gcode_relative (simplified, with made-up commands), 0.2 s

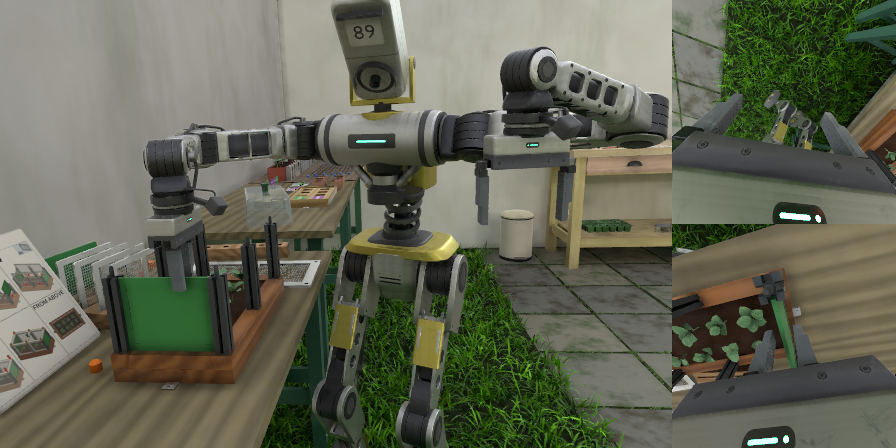R 563 -153 189, 0 0 -100, 92 39 0, 26. L 350 361 292, 0 0 -100, 50 -87 0, 110. Base. Camera 1095 456 457, -85 -48 -23, -48 87 -5

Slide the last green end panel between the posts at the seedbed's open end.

T1 G91 G1 X-0.9 Y-3.2 Z23.0 A0.0 B0.0 C-2.0 S26.3
